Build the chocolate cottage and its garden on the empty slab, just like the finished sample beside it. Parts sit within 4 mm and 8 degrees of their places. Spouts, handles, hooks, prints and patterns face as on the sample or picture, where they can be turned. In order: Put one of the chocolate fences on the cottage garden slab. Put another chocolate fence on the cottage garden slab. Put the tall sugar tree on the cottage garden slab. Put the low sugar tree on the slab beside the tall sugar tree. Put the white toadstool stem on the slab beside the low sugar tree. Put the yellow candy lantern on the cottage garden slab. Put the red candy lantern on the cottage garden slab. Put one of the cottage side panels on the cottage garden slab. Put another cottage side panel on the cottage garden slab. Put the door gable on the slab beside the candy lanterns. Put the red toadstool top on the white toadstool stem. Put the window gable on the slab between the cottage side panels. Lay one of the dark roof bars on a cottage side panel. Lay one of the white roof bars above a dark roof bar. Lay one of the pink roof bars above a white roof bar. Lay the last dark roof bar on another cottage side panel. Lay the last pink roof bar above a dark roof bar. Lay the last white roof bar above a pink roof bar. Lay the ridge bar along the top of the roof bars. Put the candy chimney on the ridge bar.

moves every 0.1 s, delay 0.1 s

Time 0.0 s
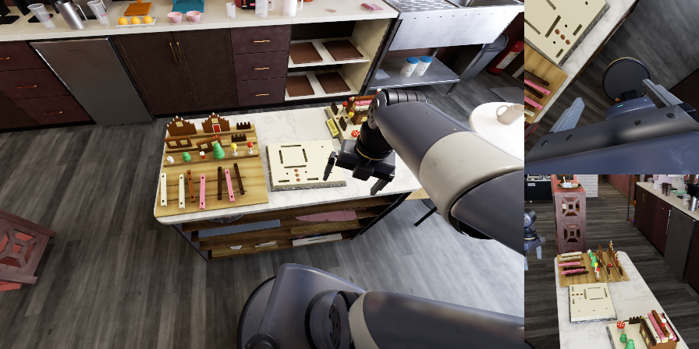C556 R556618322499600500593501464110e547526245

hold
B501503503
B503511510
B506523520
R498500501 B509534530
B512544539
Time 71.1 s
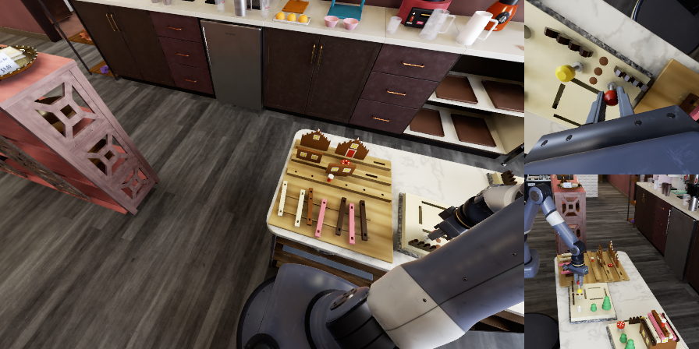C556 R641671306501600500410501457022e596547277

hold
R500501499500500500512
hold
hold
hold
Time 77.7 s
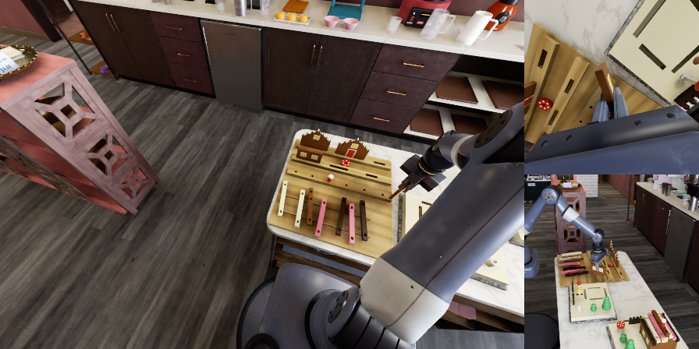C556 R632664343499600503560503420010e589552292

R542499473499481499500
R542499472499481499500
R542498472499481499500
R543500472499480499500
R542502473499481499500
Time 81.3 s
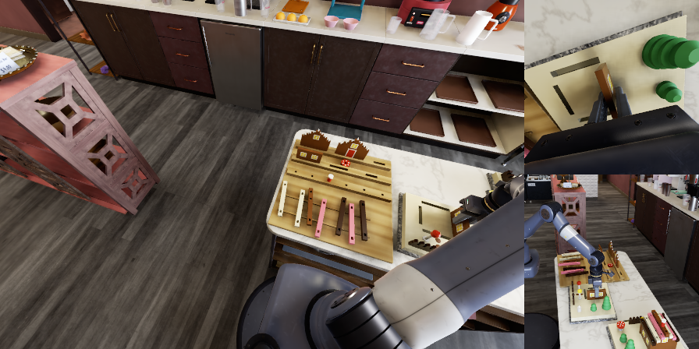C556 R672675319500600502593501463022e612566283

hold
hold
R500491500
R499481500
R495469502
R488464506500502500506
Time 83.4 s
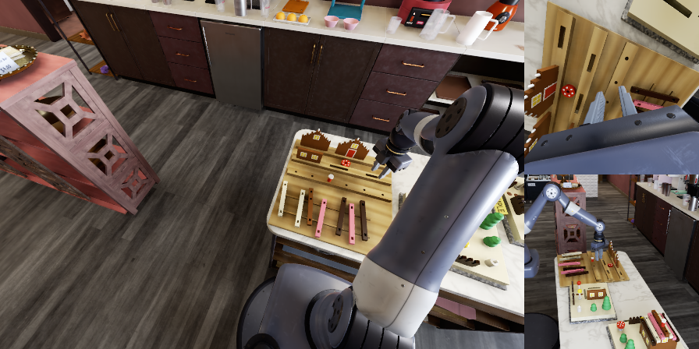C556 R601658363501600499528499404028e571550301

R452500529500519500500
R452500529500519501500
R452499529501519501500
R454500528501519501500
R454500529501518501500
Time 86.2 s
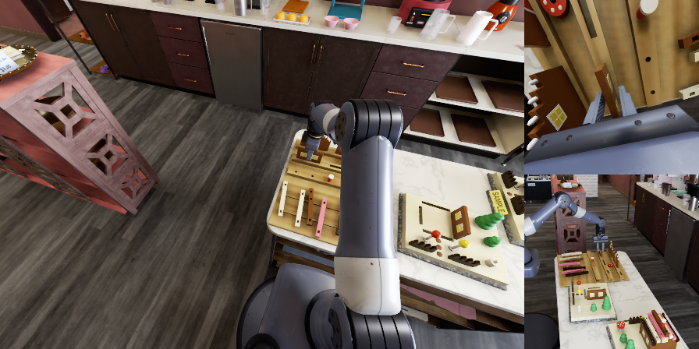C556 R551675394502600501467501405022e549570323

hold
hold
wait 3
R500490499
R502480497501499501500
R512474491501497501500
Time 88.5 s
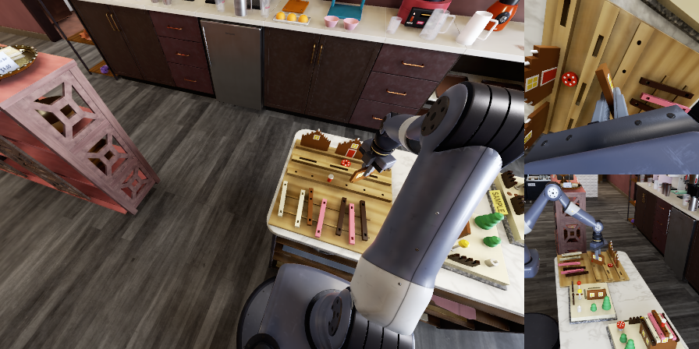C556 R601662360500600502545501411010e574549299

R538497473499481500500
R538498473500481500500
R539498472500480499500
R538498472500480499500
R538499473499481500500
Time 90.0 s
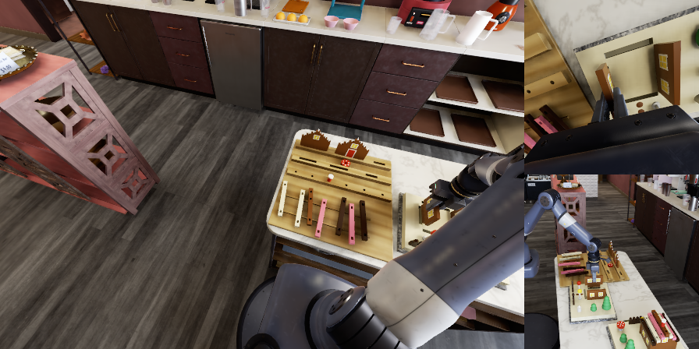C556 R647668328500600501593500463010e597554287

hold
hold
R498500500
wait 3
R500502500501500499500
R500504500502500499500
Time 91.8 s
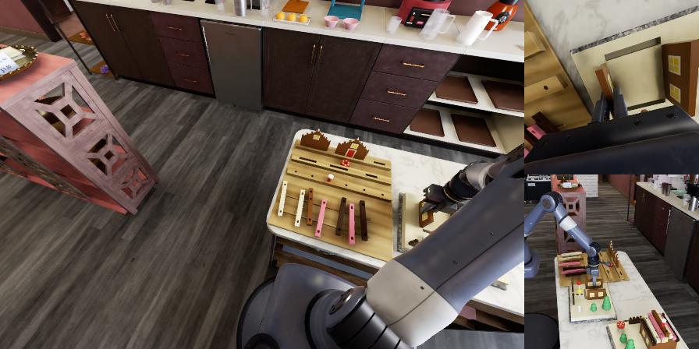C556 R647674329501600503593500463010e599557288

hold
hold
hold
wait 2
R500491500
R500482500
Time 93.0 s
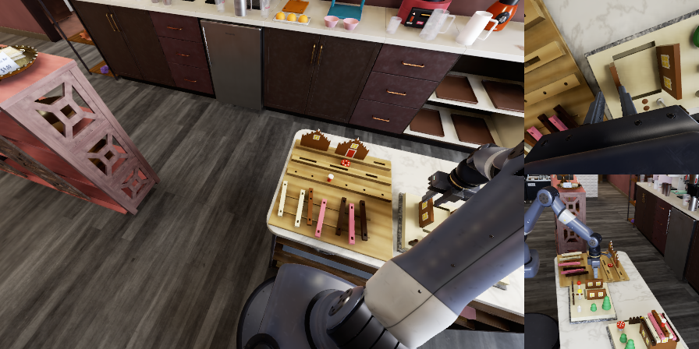C556 R642660336501600503588500453028e591551288

R480491528500520500500
R480492528500520500500
R480492528500520501500
R479492529500520501500
R480493529500519500500
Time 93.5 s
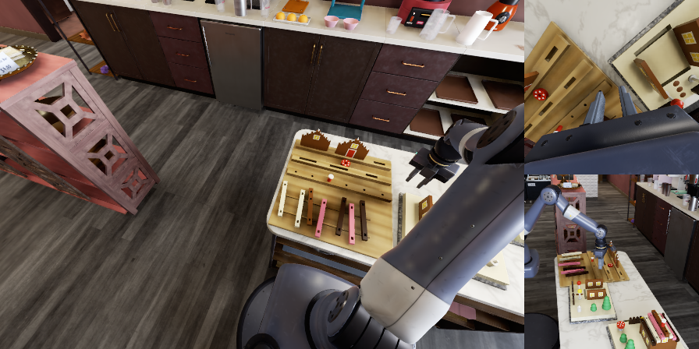C556 R631656351501600502565500424028e585552295

R480493528500519500500
R480493528500520501500
R480493527500519501500
R480493527500519500500
R480493528500519500500
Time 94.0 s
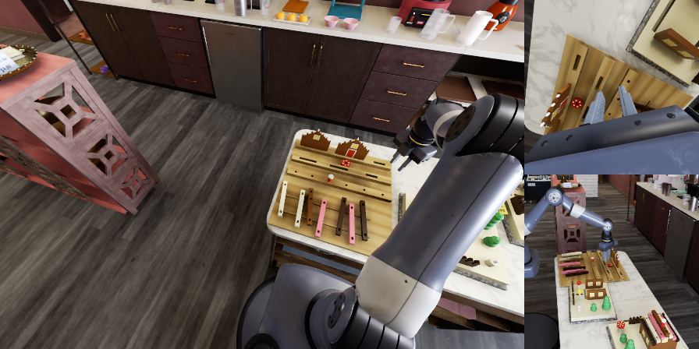C556 R620652367501600500534500406028e580555303

R480492529501520500500
R480493528501520501500
R480493527501519501500
R480494528500519500500
R479495528500519500500
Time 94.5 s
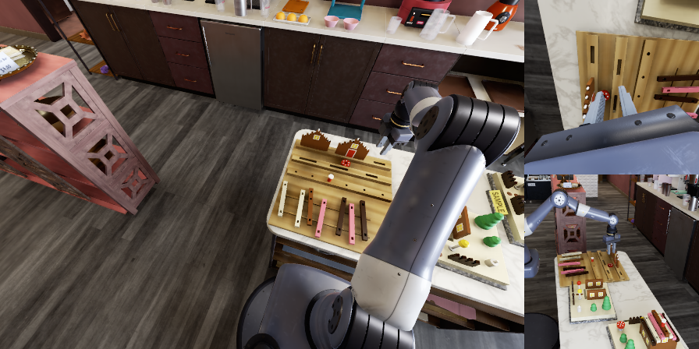C556 R609648383500600500498500400028e576562311

R479496529501519501500
R480498529501518501500
R483502524500511500500
R486505519500505500500
R493504510
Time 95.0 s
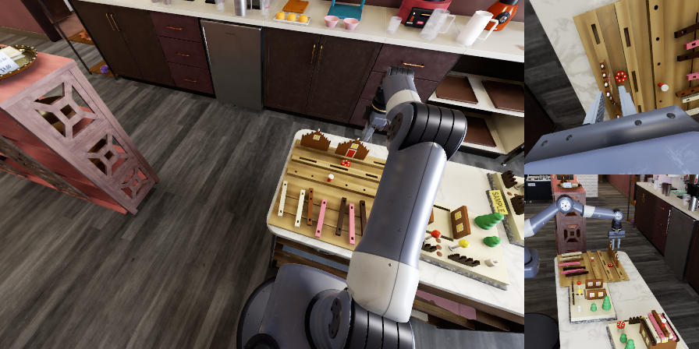C556 R598648398500600500470500405028e572573320

R498503503
R500501499501500500500
hold
hold
hold
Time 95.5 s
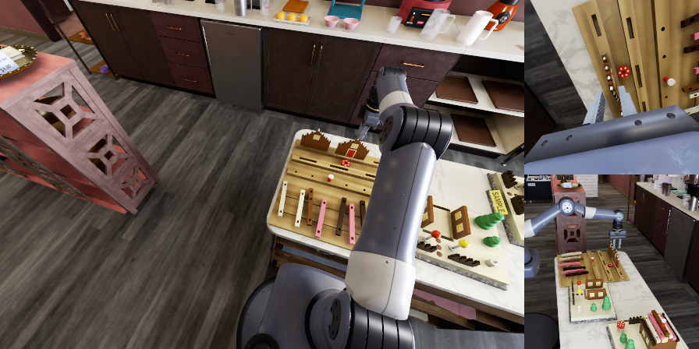C556 R597649399500600500469500405028e572573320

hold
hold
hold
R501499498
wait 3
R500507500
R500517500
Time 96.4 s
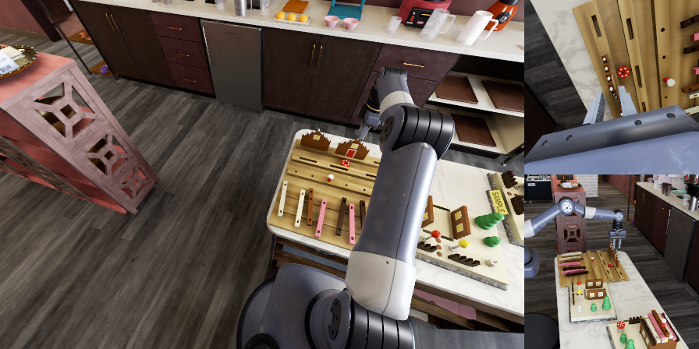C556 R597650399500600501469500405028e572574321

R500529499
R500535498
R500533498
R501522499500500500480
R500512499
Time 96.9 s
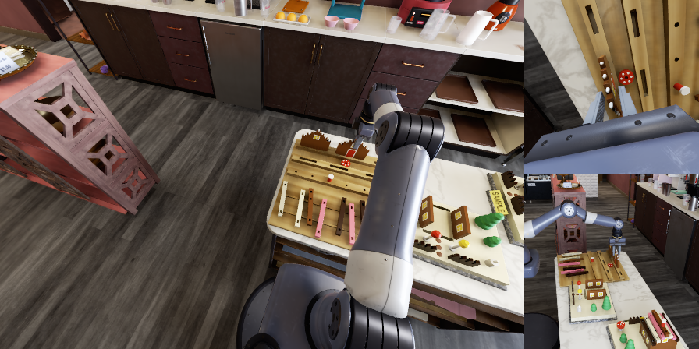C556 R597665399499600500469500405028e573580323

R500504499
hold
hold
R500491499
R501480497
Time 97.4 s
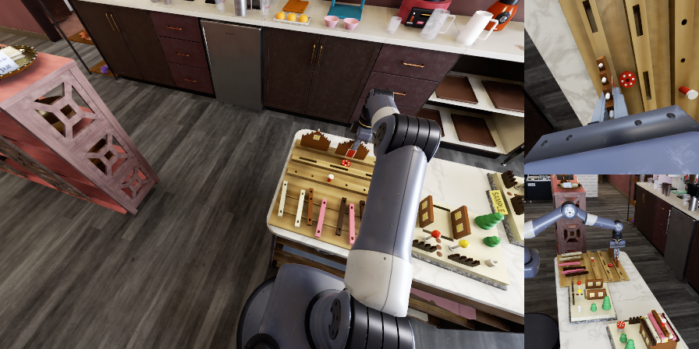C556 R597667399500600500469500405010e573580323

R507471488
R514469476
R522472465500501500500
R526478457
R528482453500501500500
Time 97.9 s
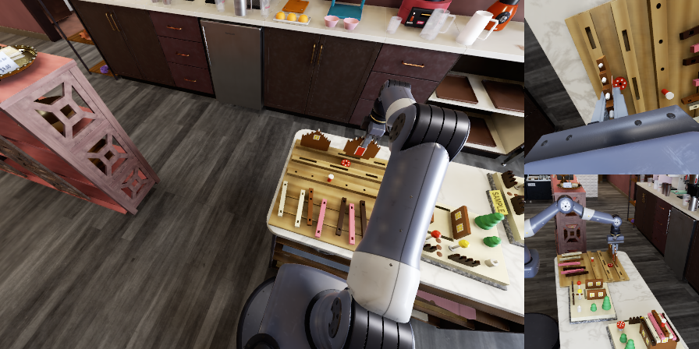C556 R605654388500600500468500405010e576564313

R528483452500501500500
R529485452
R529486452500501500500
R528486453
R528485453499501500500
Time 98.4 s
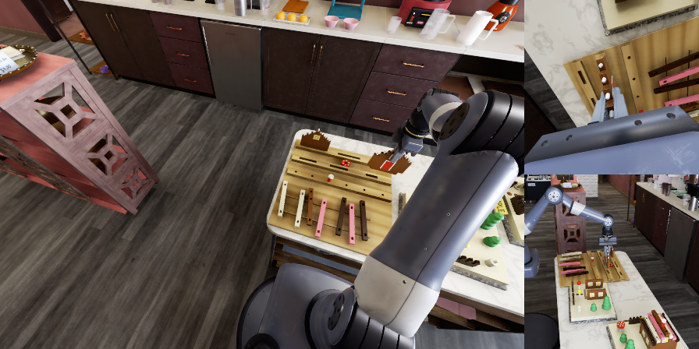C556 R620646363500600501467501406010e580550296

R528486453499501500500
R529486452500501500500
R528486453500501500500
R528485452
R528486454499501500500
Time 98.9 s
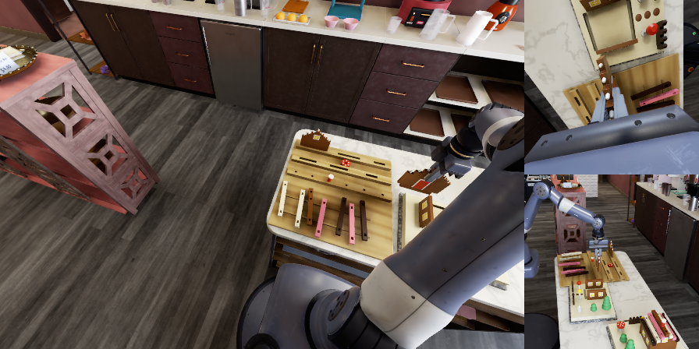C556 R636639337499600501465501406010e584542281

R528487453499502500500
R528494454
R526503456500501499500
R519524467
R512542478
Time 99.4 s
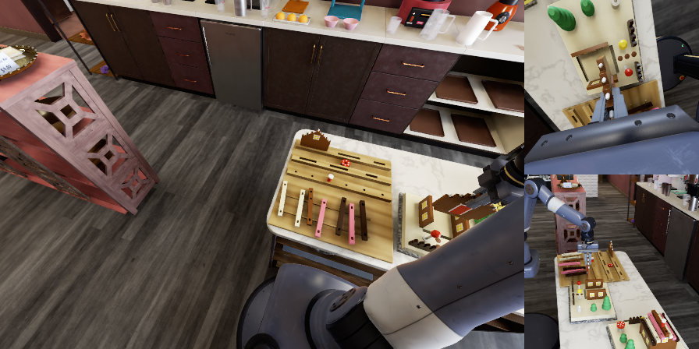C556 R651637313500600501463501407010e589541272

R506547489
R502542495
R500531498
R499518499
R499507499
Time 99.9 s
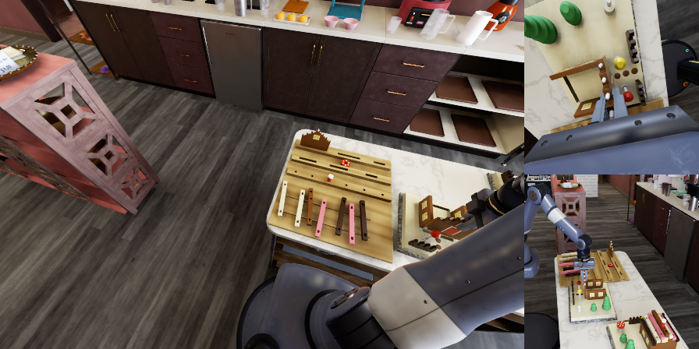C556 R653659309500600500463500407010e597547275

R499502500
hold
hold
hold
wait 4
R500502501
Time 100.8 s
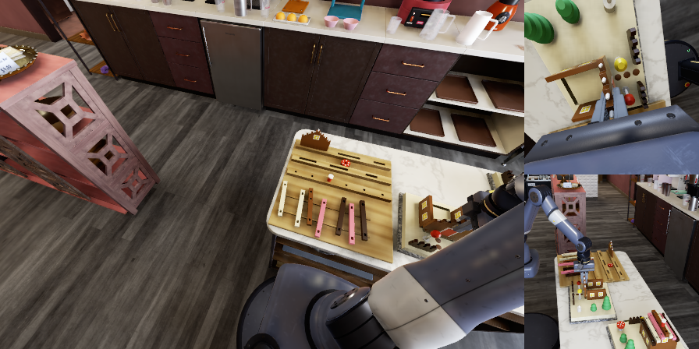C556 R653660309500600500463500407010e597548275

R500504502
R500506501
R500507500
R499508499
R499508499
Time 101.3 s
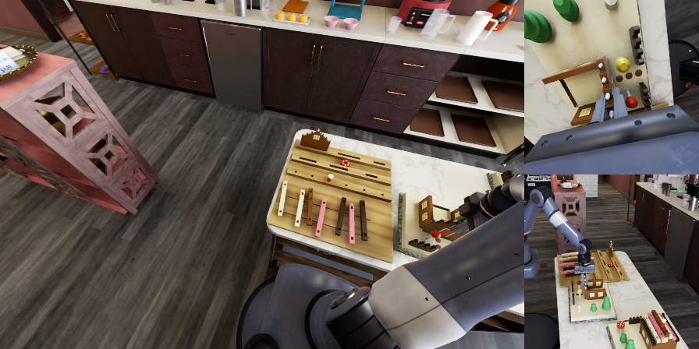C556 R654664310500600500463500407010e599550277

R499507499
R499506500
hold
hold
R500500499500500500512
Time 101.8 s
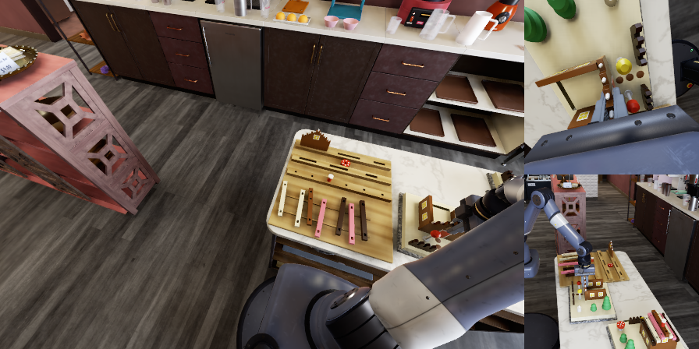C556 R653667310500600500463500407010e600551277

hold
hold
hold
hold
hold
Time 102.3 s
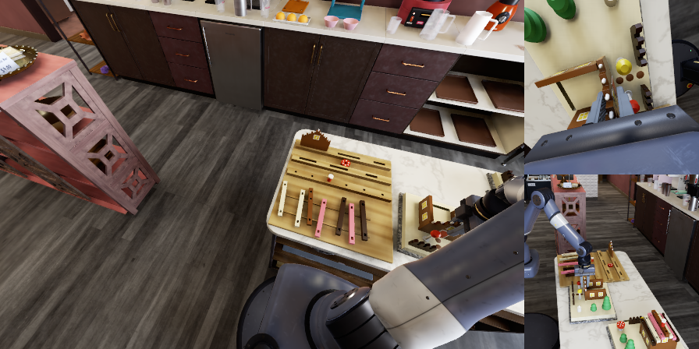C556 R654667310500600500463500407022e600551277

hold
R499492500
R499482500
R499467501
R497458504500499500536
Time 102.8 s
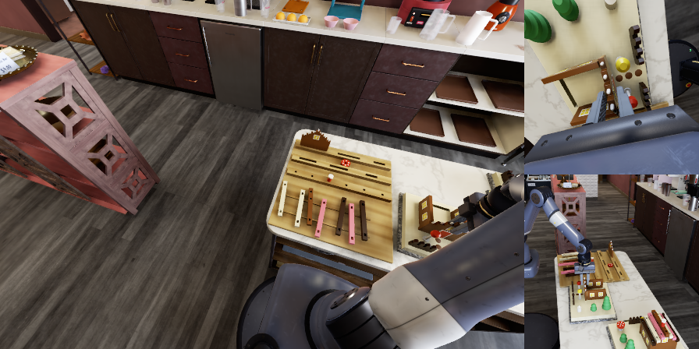C556 R653659310500600500463500407022e597548276

R488464515500492500500
R479478526500486500500
R475494532500482500500
R475505533500481500500
R475511533500480501500
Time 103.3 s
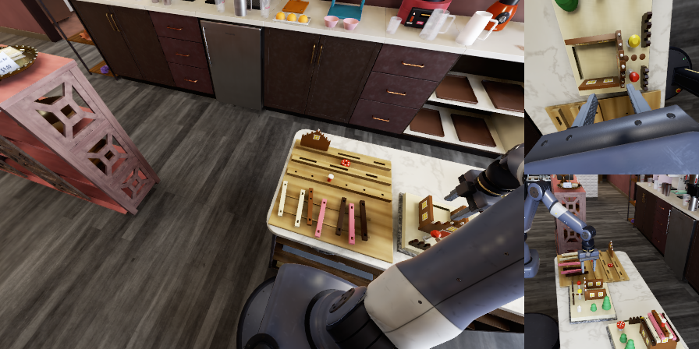C556 R643650323500600500487500401058e589544279

R476512533501480501500
R475512533501481500500
R475511532500481500500
R475511532500481500500
R475511532500481500500
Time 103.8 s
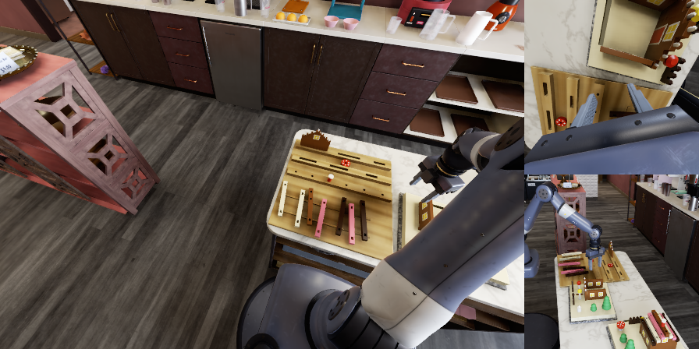C556 R630657342500600500524500403058e586548290

R475511532501480500500
R475511532501480500500
R476511533500481500500
R476511532500481501500
R475512532501481501500
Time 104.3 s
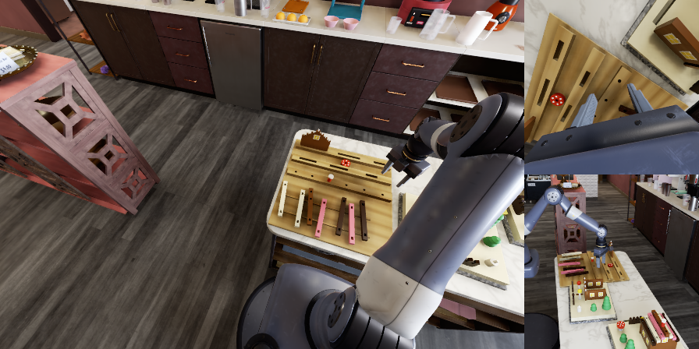C556 R616663360500600500558500418058e581554301

R475511532501481500500
R476511532500481500500
R476512533500480500500
R475513532501480500500
R475513532501481500500
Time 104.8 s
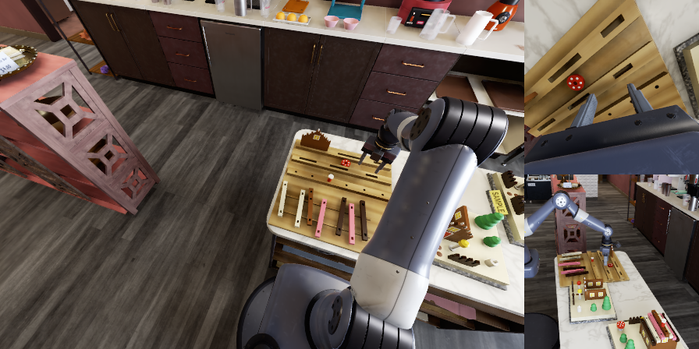C556 R603670378500600500583500445058e576564313

R476515531500483500500
R478517529500486500500
R485515520501492500500
R491513512
R495508505
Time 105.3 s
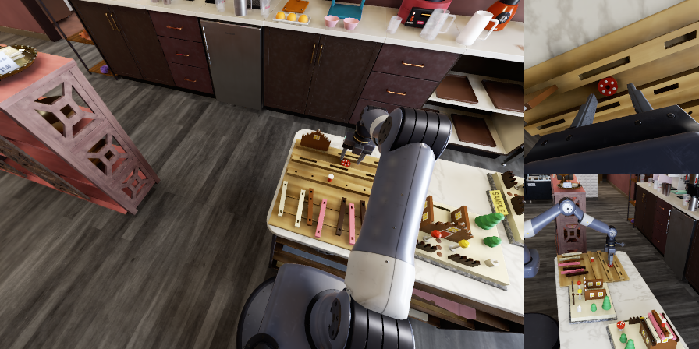C556 R593678391500600500593500463058e571576322

R498503501
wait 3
R501499499
hold
R502499499
hold
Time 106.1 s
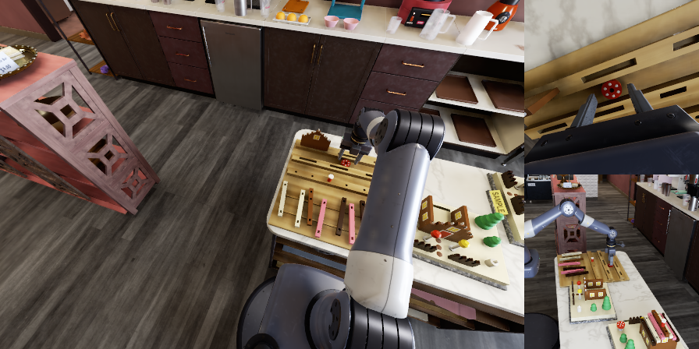C556 R593679391500600501593500463058e571576322

hold
hold
R500506498
R499512498
R499513498
R500510499500499500478
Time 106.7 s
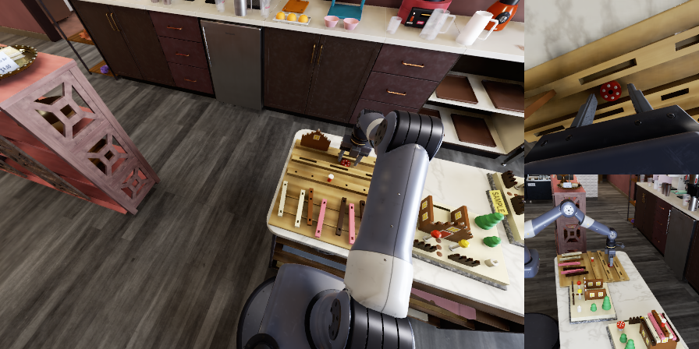C556 R593683391500600501593500463058e572578323

R500507499
hold
R500500499
hold
hold
R501499499500500500497
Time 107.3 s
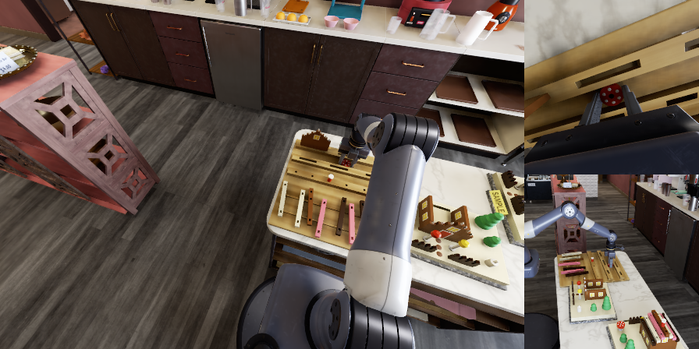C556 R593686391500600500593500464038e572580324

R501498499
R500492499
R501482497
R507470491500501500500
R514462484500502500500
R522461474500504500500
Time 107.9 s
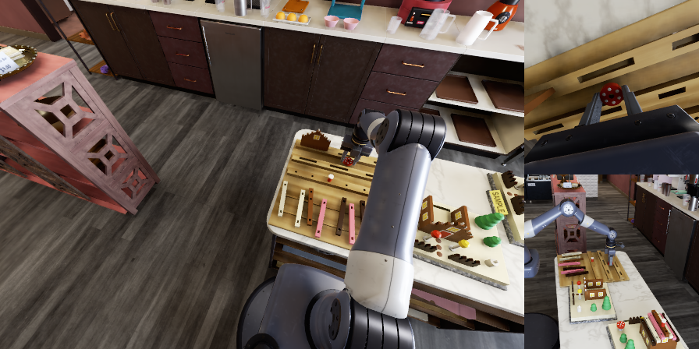C556 R595676389500600500593500463038e573571319

R528468466500505501500
R533475461500506501500
R534481459500506500500
R535485458499506500500
R535487458499506500500
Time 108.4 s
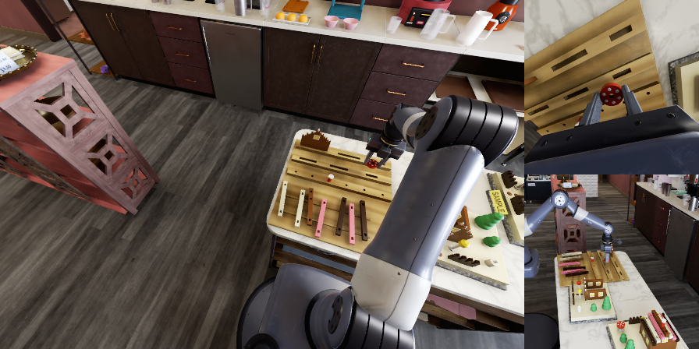C556 R611662370499600501589501454038e580557305

R536488457500506500500
R536488457500506499500
R536488457500506499500
R536488457500506500500
R536488457500506500500
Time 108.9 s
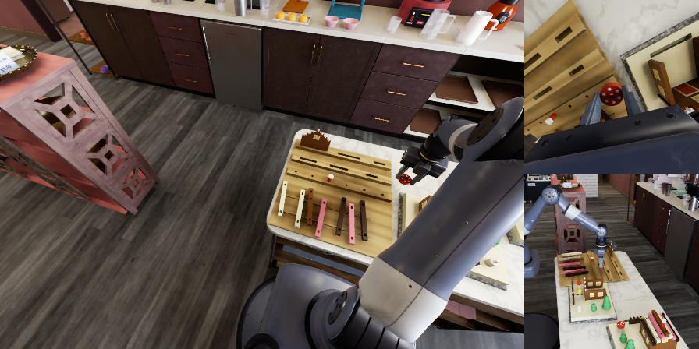C556 R631656347500600501583501444038e587550291

R536488457499506500500
R535488458499506500500
R535489458500506500500
R536488458500506499500
R535488458499506499500
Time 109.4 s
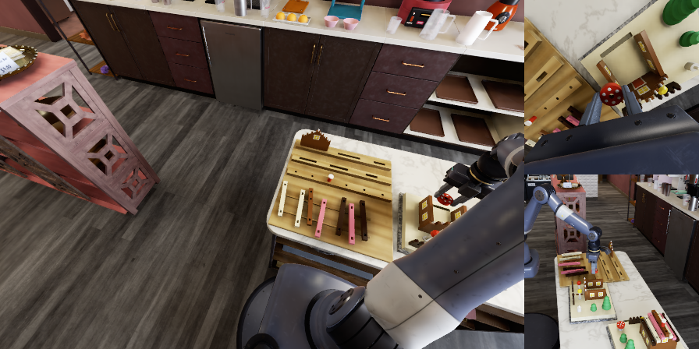C556 R651650324499600501576501435038e594547279

R535489458499506500500
R536490458500506500500
R536494458500506500500
R535500458500506500500
R533512460500506499500
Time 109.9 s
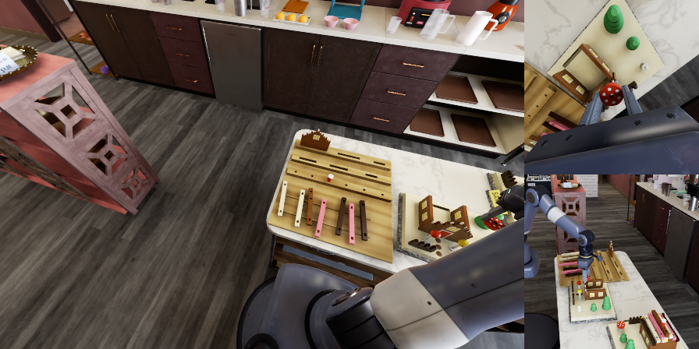C556 R670645301499600501568501427038e603550269

R529525465499505499500
R521537474
R513544483
R506538492
R502529496
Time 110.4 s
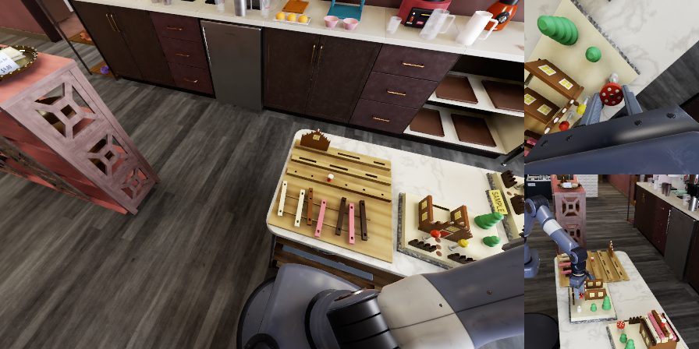C556 R683663287500600500564500423038e615560266

R500516499
R499508499
R499501500
hold
hold
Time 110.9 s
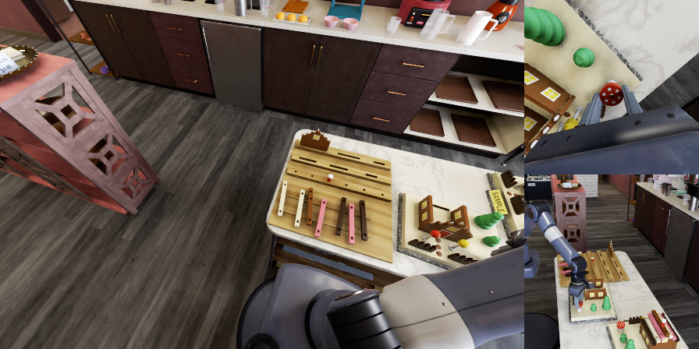C556 R683669286500600500564500423038e616563266

hold
hold
R499499500
R498499501
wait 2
R499499499
hold
R499501499
R499503499501500500500
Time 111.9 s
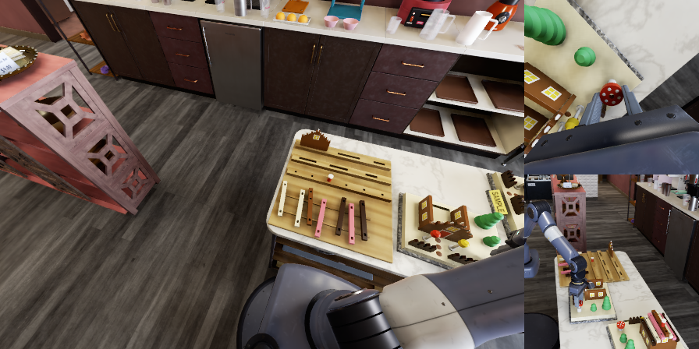C556 R683669287500600500564500423038e616562266

R499506499
R499507500
R499507500
R499506500
R499506500
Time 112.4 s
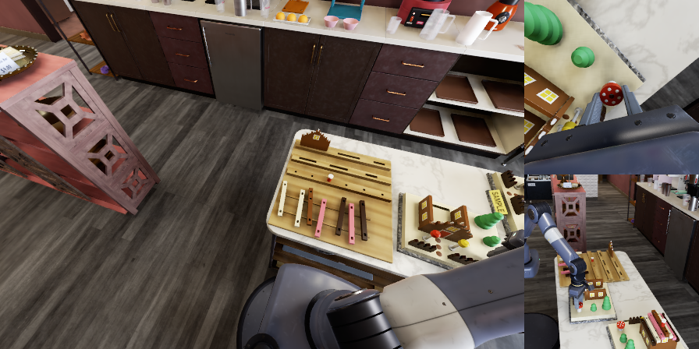C556 R683673286500600501564501423038e618564266

R499505500
R499503500
hold
hold
R499500499500500500513
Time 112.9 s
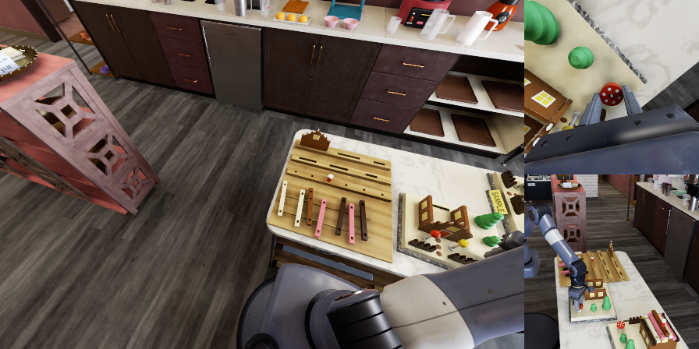C556 R683675287500600501564501423038e618565267

hold
hold
hold
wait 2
R500492500
R499482501
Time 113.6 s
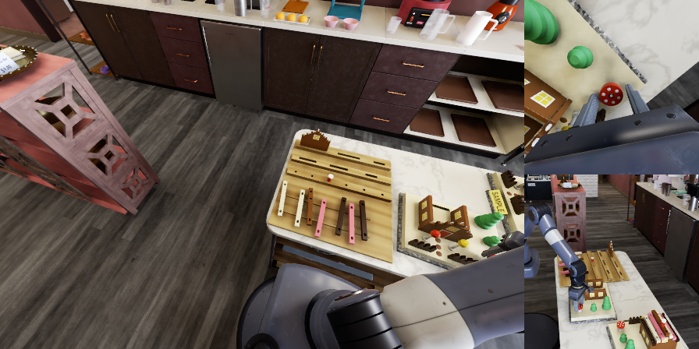C556 R683675286500600501564501423051e618564266

R496467504500501500500
R491457508500502500477
R483455516500504500500
R476460524500507500500
R469469531500509501500
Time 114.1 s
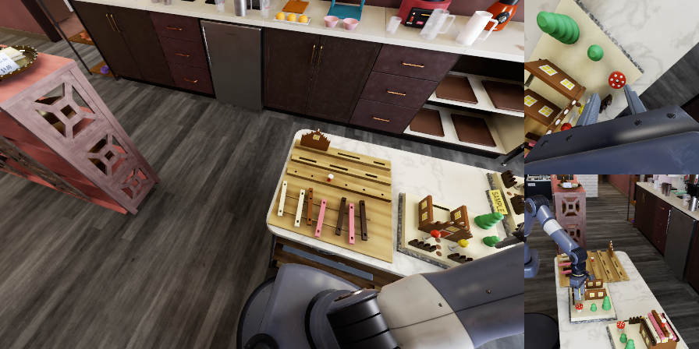C556 R677655292500600501560501420036e607553267

R464479536500509501500
R461488539500509500500
R460493540500510500500
R460497539500510501500
R460498540501510501500
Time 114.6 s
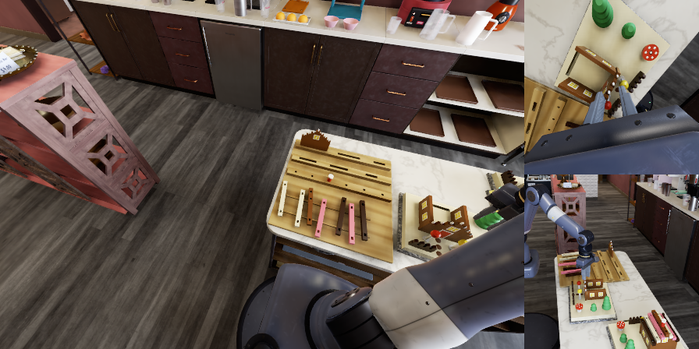C556 R658647312500600501545501411028e594545275

R461498540501509500500
R461499539500509500500
R460499540500510500500
R460498539501510501500
R460498540501509501500
